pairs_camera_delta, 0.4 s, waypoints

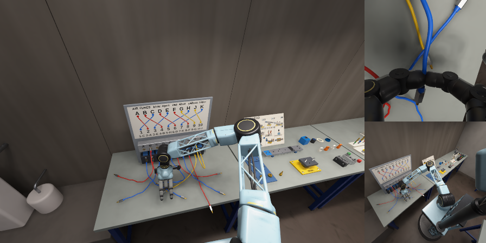R -114 422 975, -3 85 52, 17 52 -84, 0, tips 0 -11 157, 30 95 176, 0 7 159, -30 95 176. Base. Head -9 36. Camera 1003, 0 -81 -58

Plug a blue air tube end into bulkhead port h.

position x=+76 y=-74 z=+37 rotation rx=-4.0 ry=+26.9 rz=+22.4 thumb thumb_x=+0 thumb_y=+16 thumb_z=-10 index index_x=+0 index_y=+0 index_z=+0 middle middle_x=+0 middle_y=-24 middle_z=-17 ring ring_x=+0 ring_y=+0 ring_z=+0 | base forward=+0 left=+0 turn_left=+0.0 | head pan=-0.2 tilt=+0.1
